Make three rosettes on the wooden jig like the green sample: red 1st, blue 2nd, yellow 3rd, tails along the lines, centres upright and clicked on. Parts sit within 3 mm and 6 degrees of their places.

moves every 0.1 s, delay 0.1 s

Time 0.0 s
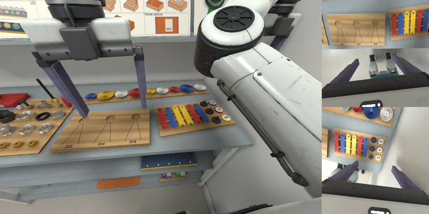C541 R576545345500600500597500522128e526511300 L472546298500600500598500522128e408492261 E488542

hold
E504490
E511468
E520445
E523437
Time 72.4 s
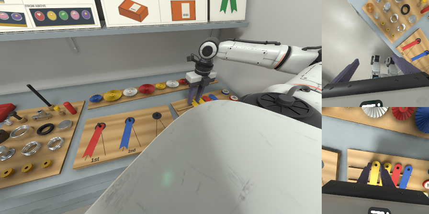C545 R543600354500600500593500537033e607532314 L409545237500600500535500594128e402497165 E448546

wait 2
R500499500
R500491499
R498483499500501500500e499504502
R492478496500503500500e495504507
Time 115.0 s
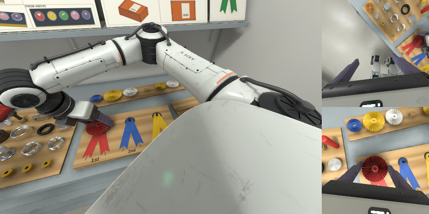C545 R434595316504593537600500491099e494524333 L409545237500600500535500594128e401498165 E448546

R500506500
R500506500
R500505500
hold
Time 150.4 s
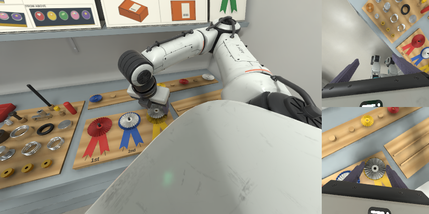C545 R496590332515591538594500465081e547523349 L409545237500600500535500594128e401497165 E448546

hold
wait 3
R500500500
R500501500
R501503500
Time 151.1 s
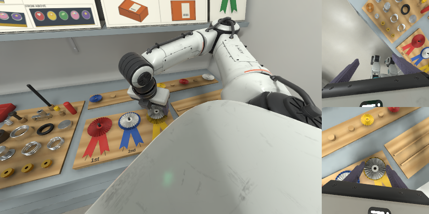C545 R496591332514591538594500465081e547523349 L409545237500600500535500594128e401498165 E448546

R501504500
R500505500
R500506500
R500506500
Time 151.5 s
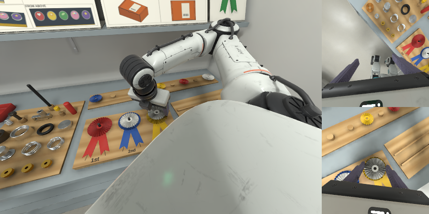C545 R496593332514591538594500465081e547524349 L409545237500600500535500594128e401498165 E448546

R500506500
R500506500
R500504500
hold
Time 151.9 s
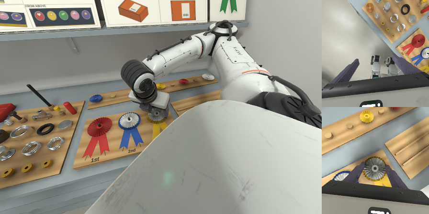C545 R496595332514591538594500465081e547525349 L409545237500600500535500594128e401497165 E448546

hold
R500500500500500500510
hold
hold
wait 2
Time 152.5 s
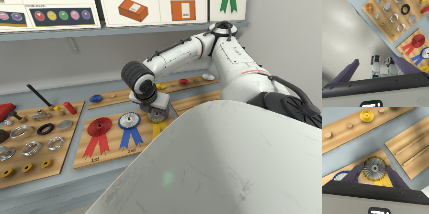C545 R496596332514591538594500465091e547525349 L409545237500600500535500594128e401497165 E448546

hold
R500498500
R501490501
R504482504
R512481513500498500500
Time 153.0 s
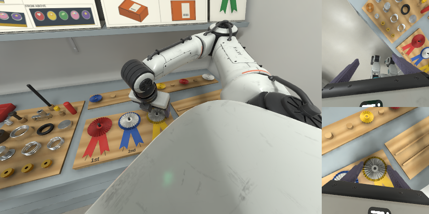C546 R496594332514591538594500465091e547525349 L409545237500600500535500594128e402498165 E448546

R522484523500495500500
R531491531500494500500
R536497536500493500500
R537499538501493500500
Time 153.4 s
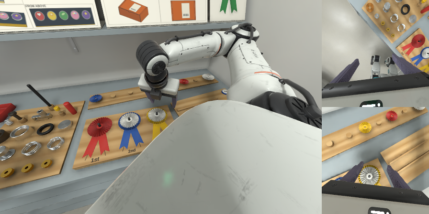C545 R505587341512592538596500471091e565528346 L409545237500600500535500594128e401498165 E448546

R537500538501493500500
R537500538501492499500
R538500539501492499500e539524466
R537500539501493500500e533524467
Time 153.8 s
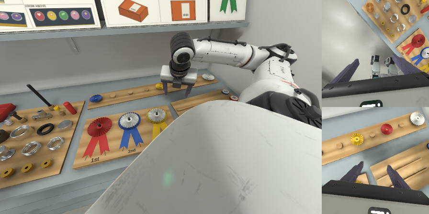C545 R521587358507592539598500482091e590538333 L409545237500600500535500594128e401498165 E448546

R537500538501493500500e525520470
R537499538501492499500e518514475
R537499538501492499500e515511478
R537500539501493500500e510509483
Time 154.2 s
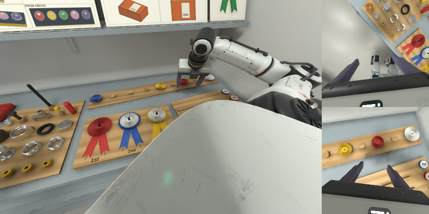C545 R537587374502592540600500494091e602547320 L409545237500600500535500594128e401497165 E448546

R537500538501493500500e507505488
R536500538501492499500e504503493
R536499538501492499500e501501498
R536499539501493500500e499498502
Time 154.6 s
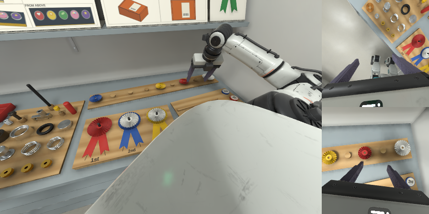C545 R554587391497592540600500505091e606550314 L409545237500600500535500594128e402497165 E448546

R537500539501493500500e497498505
R536500538501492499500e494497510
R534502537501492499500
R530506533501494500500
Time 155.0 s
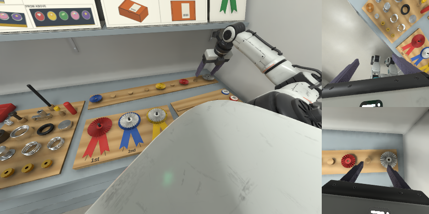C545 R570588408493592539599501517091e604549316 L409545237500600500535500594128e401498165 E448546

R524510527501495499500
R514511517501497499500
R505510509
R501507504
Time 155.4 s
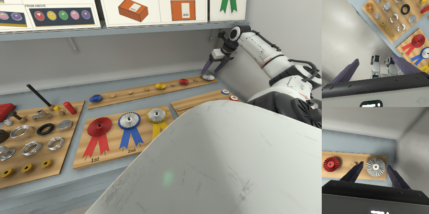C546 R581592419489592539597501525091e602546321 L409545237500600500535500594128e401497165 E448546

R499504501501500500500
R499502500
R499501500
hold
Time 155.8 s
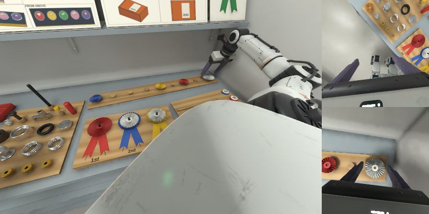C545 R581594420490591539597500525091e602547321 L409545237500600500535500594128e401497165 E448546

hold
R500501500
hold
R500500500
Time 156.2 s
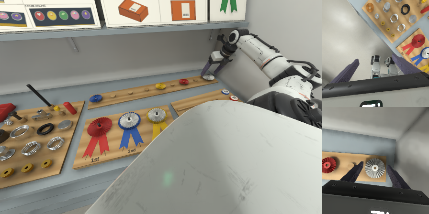C545 R581594420490591539597500525091e602547320 L409545237500600500535500594128e402497165 E448546

hold
R500501500
R500505501
R500509501
R500509501
R500506500
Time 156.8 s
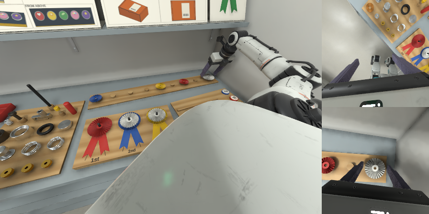C545 R581596420490591539597500525091e602547320 L409545237500600500535500594128e401497165 E448546

hold
hold
R501500500500499500486
hold
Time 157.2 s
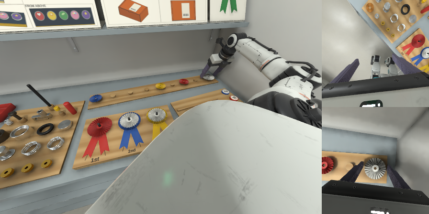C545 R581598420490591540597500525091e602547320 L409545237500600500535500594128e402497165 E448546

hold
hold
hold
hold
R499490500500500500495
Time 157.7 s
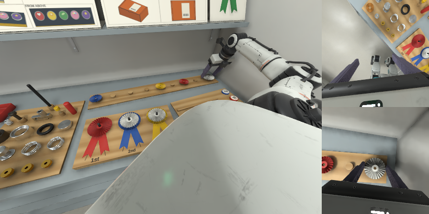C545 R581598420489591539597500526081e602547320 L409545237500600500535500594128e402497165 E448546

R497481498
R489477493e499500502
R480479487e501503498
R471486480e504504494
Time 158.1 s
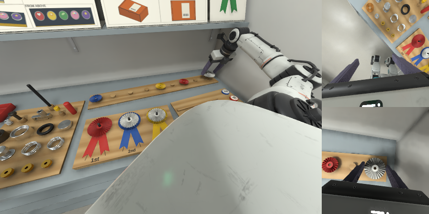C545 R579591419489591539597500526081e602547320 L409545237500600500535500594128e401497165 E448546

R463493473e505503493
R458498470e505504492
R456500469499500500500e503502495
R456501469e500500500
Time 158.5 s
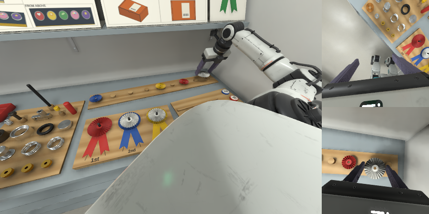C545 R564587408490591540597499525081e604548317 L409545237500600500535500594128e401497165 E448546

R456501469e499499502
R455501469e497498505
R455501469e494496509
R455501469e491494513
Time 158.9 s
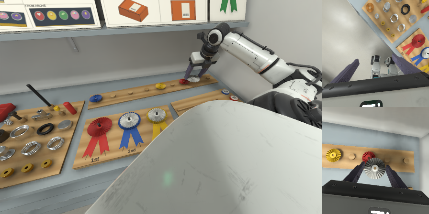C545 R545587394491591540597499525081e604548318 L409545237500600500535500594128e401497165 E448546

R455501469
R456500469
R456500469
R456501470
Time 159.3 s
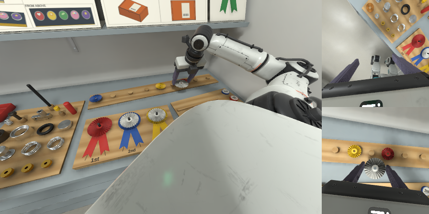C545 R526587381490591540597499525081e599544324 L409545237500600500535500594128e401497165 E448546

R456501470
R456500469
R456500469
R456500469
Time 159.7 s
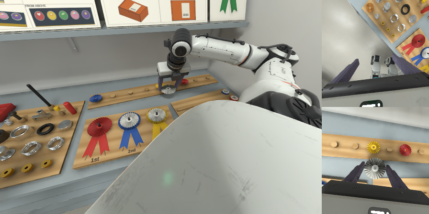C545 R506587367490591540597499525081e587537336 L409545237500600500535500594128e401497165 E448546

R456500469e455479523
R456500470e450476519
R456500470
R457500470
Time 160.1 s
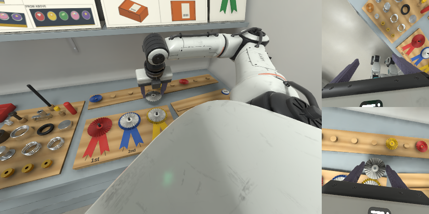C545 R487587353490591540597499525081e566527346 L409545237500600500535500594128e401497165 E448546

R457500469
R456500469
R456500469e443488497
R456500469e444489492
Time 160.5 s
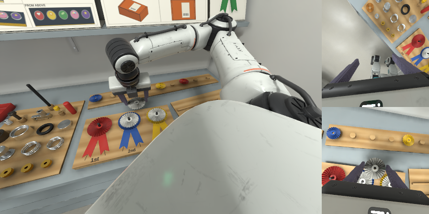C545 R468587340491591540597499525081e540521349 L409545237500600500535500594128e402497165 E448546

R456500469e447493489
R456500470e449495485
R457500470e452497482
R462502473e458500481
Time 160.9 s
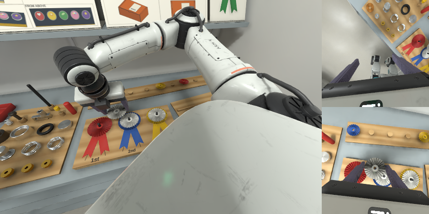C545 R449587326491591540597499525081e515517343 L409545237500600500535500594128e402497165 E448546

R468504478e467502483
R478506486e480502489
R488507492
R496506497
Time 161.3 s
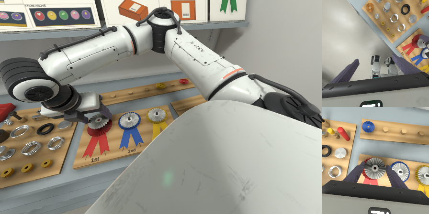C545 R435589316491591539597499525081e500517336 L409545237500600500535500594128e402497165 E448546

R499504500
hold
R500501500
hold
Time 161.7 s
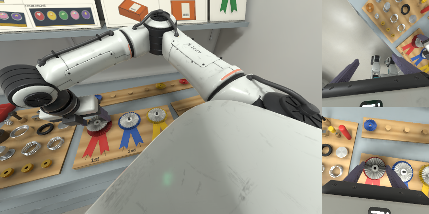C545 R434591315490591539597500525081e499518335 L409545237500600500535500594128e401497165 E448546

R500501500
hold
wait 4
R500502500
R500505500
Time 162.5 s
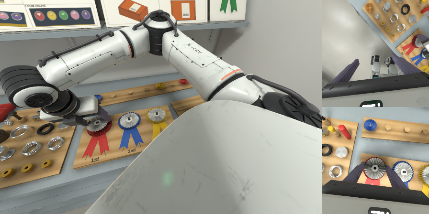C545 R434591315490591539597500525081e499518335 L409545237500600500535500594128e402497165 E448546

R500506500
R500506500
R500505500
R500505500
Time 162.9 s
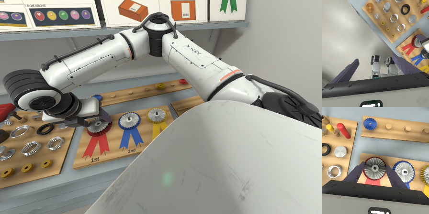C545 R434593315490591539597500525081e498520335 L409545237500600500535500594128e402497165 E448546

R500506500
R500505500
hold
hold
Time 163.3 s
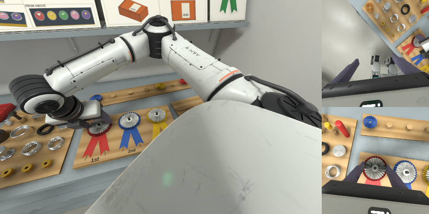C545 R434596315490591539597500525081e498521335 L409545237500600500535500594128e402497165 E448546

hold
R500500500500500500510
hold
hold
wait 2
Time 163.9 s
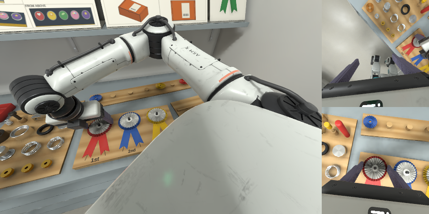C545 R434596315490591539597500525091e498521335 L409545237500600500535500594128e401497165 E448546

hold
R501495501
R502486502
R508481507500500500482
R517481515
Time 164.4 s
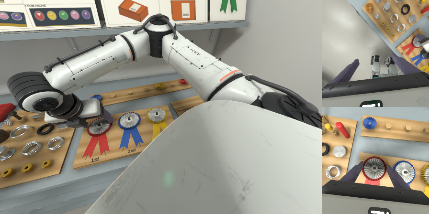C545 R434593316490591539597500525091e499520336 L409545237500600500535500594128e402497165 E448546

R528487524
R536494531e546497521
R540498534e551501520
R541500535e552503516
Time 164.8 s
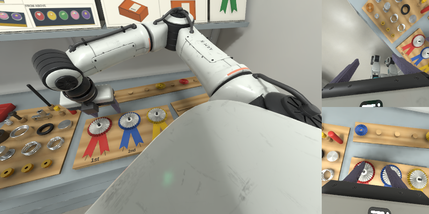C545 R445587326489591539597501526073e514517343 L409545237500600500535500594128e402497165 E448546

R541500535499500499500e554506512
R541500535e555508508
R541500535
R541500535
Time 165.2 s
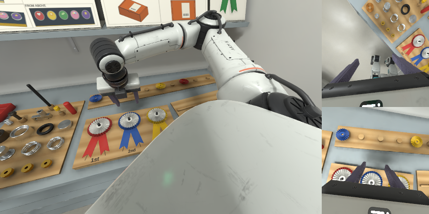C545 R463587341489592538597501526073e538520349 L409545237500600500535500594128e401497165 E448546

R541500535500501499500
R541500535
R540500535
R540500535
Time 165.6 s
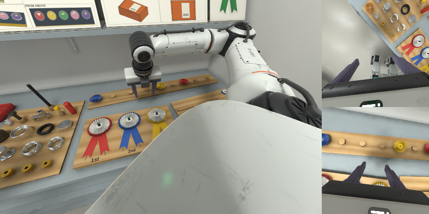C545 R481587357490592538597500526073e562527347 L409545237500600500535500594128e401498165 E448546

R540500535
R541500536
R541500536
R541500535499500499500
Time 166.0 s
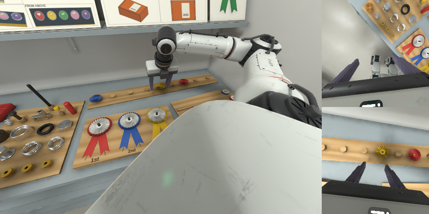C545 R499587372490592538597500526073e580534340 L409545237500600500535500594128e401497165 E448546

R540500534
R540500535
R541501535e515511486
R541501535e511510489
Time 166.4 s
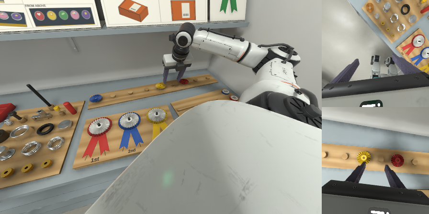C545 R517587388490593536597500526073e591538333 L409545237500600500535500594128e401497165 E448546

R537504533e508507492
R532509528
R524512520
R513512511
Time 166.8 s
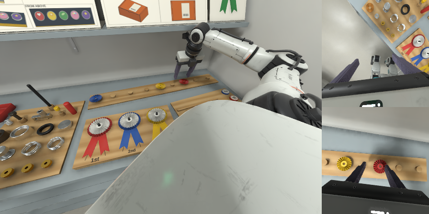C545 R533589402490593536597500526073e595542329 L409545237500600500535500594128e401497165 E448546

R505510504
R501507501500501500500
R500504500
hold
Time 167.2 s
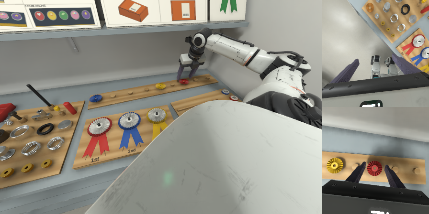C545 R537594405490593536597500525073e596542328 L409545237500600500535500594128e401497165 E448546

hold
hold
R500501500
hold
hold
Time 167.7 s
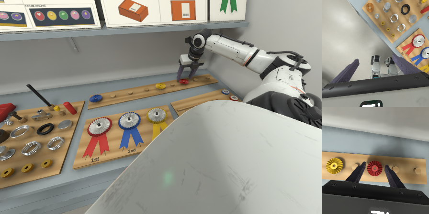C545 R537594405490593536597500525073e596542328 L409545237500600500535500594128e402497165 E448546

hold
R500505499
R500510499
R500509500
R500505500
